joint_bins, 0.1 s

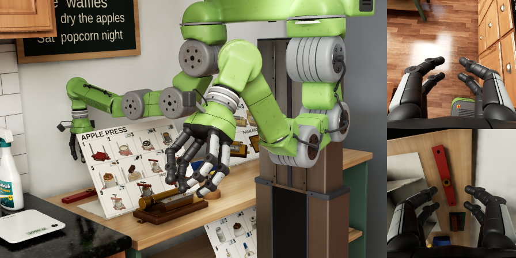R joints 78 35 37 31 48 -131 63, 196 -757 144, 0 1 -100, -6 -100 -1, 51, tips 18 -34 146, 18 34 146, -18 34 146, -18 -33 146. L joints 12 -19 87 71 47 -125 129, 574 282 336, 62 7 -78, 9 -100 -2, 27, tips 18 22 146, 18 -21 146, -18 -21 146, -18 21 147. Torso joints 810. Base. Camera 1126 939 592, -65 -74 -19, -75 66 -4

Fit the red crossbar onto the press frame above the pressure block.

128 130 121 128 123 137 123 104 128 128 128 128 128 128 128 128 128 128 128 128 128 128 128 128 128 128 128 54 128 128 128 128 128 128 128 128 128 128 128 128 128 128 128 128
